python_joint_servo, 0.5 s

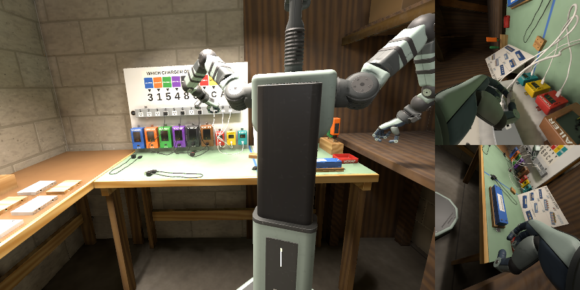R joints 152 36 -46 117 -37 -34 -104, 334 -379 173, 0 0 -100, 42 91 0, 14, tips 14 21 90, 14 58 91, 5 37 62, -9 33 55. L joints 145 37 -50 81 -68 -23 -98, 489 508 286, 57 22 -79, -35 94 0, 6, tips 15 -25 91, 15 -50 93, 6 -38 53, -9 -37 47. Torso joints 829. Base. Camera -820 -64 447, 89 38 -25, 38 -92 -5
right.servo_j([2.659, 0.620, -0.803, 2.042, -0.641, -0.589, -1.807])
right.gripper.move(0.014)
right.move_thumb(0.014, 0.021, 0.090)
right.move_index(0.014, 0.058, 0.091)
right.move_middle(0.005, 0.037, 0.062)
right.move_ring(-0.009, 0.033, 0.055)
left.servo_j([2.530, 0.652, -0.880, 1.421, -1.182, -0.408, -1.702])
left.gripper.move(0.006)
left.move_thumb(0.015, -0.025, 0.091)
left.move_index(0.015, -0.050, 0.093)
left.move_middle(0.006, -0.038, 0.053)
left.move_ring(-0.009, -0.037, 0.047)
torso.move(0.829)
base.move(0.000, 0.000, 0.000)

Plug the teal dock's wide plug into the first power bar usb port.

right.servo_j([2.661, 0.620, -0.807, 2.044, -0.642, -0.589, -1.810])
right.move_thumb(0.014, 0.020, 0.091)
left.servo_j([2.362, 0.769, -0.636, 1.084, -1.129, -0.508, -1.560])
left.gripper.move(0.000)
left.move_thumb(0.016, -0.038, 0.084)
left.move_index(0.018, -0.036, 0.084)
